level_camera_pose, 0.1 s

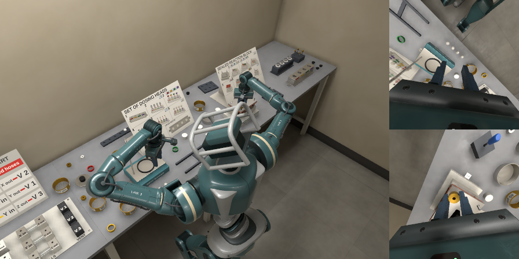R 295 1116 1327, 0 100 0, -100 0 4, 24. L -169 1003 803, 0 100 1, -30 1 -96, 37. Base. Camera 2094, 0 71 71, 100 0 0
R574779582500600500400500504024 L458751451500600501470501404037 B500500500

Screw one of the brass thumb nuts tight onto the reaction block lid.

R574781582500600500400500504019
